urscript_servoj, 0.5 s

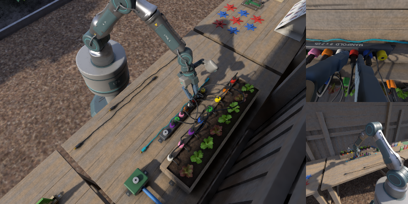R joints -21 33 100 -26 23 53, 671 199 65, 47 0 -88, 16 98 9, 23. Torso joints 66. Base. Camera 944 -374 987, -38 34 -86, 68 73 -1
servoj([-0.3623, 0.5762, 1.7378, -0.4514, 0.3939, 0.9226])
rq_move(191)
set_torso([0.066])
set_base([0.000, 0.000, 0.0000])

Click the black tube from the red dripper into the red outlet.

servoj([-0.3720, 0.5065, 1.7568, -0.3814, 0.4726, 0.8843])
rq_move(199)
set_base([0.000, 0.000, -0.0002])
